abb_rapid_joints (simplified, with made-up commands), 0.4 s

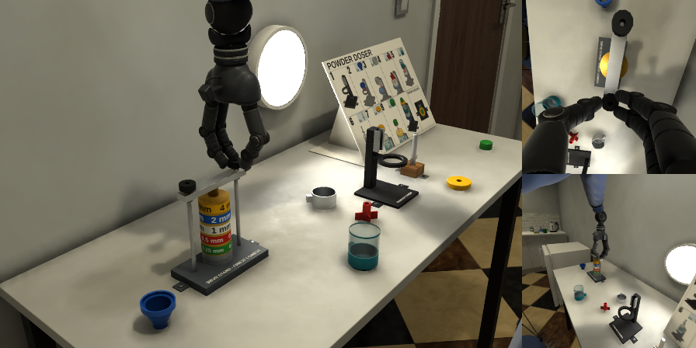R joints 113 22 -106 100 -79 20 155, 758 -34 208, 0 0 -100, 98 20 0, 18, tips 0 -22 177, 15 19 178, -15 19 177. Torso joints 620. Base. Camera -2 564 604, 69 -60 -41, -66 -75 -2
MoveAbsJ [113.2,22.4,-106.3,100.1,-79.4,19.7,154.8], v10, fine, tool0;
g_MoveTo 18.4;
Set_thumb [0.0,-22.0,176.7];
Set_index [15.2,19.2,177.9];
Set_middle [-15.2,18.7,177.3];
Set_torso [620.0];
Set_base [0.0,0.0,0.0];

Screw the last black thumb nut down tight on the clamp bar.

MoveAbsJ [112.4,22.6,-105.0,99.9,-80.5,19.2,165.9], v20, fine, tool0;
g_MoveTo 26.7;
Set_thumb [0.0,-24.9,175.7];
Set_index [15.2,23.9,177.9];
Set_middle [-15.2,23.2,177.3];
